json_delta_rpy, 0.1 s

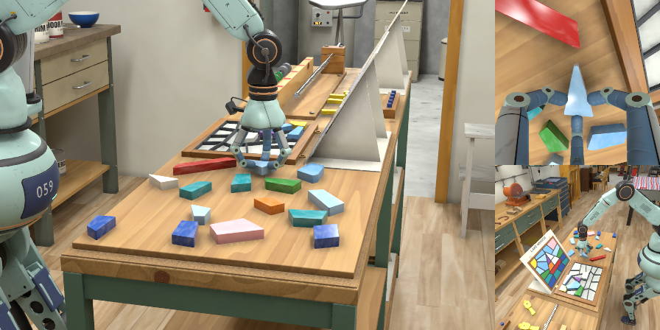R 506 141 28, 0 0 -100, 84 55 0, 32, tips 0 -24 132, 21 12 132, -21 11 132. Base. Camera 855 -1368 519, -23 93 -30, 97 25 0

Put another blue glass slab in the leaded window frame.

{"arm": {"position": {"x": -0.9, "y": 16.8, "z": 10.7}, "rotation": {"roll": 0.2, "pitch": 0.0, "yaw": -5.0}, "grip": 0.12}}
